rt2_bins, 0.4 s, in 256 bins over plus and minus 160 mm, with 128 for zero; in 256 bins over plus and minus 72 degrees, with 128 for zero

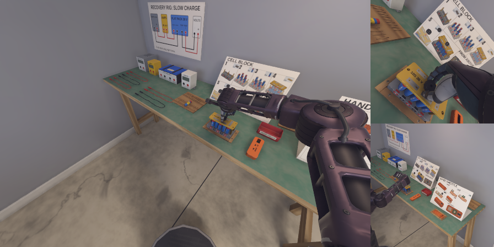R 646 -102 94, 0 1 -100, 92 -40 0, 24, tips 12 21 104, 20 57 105, 5 58 105, -8 34 48, -18 34 43. Base. Camera 133 12 526, 70 12 -70, 17 -99 0

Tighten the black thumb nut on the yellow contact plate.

0 128 128 128 128 128 139 157 127 118 129 129 136 129 128 135 129 128 128 129 128 128 129 128 128 128
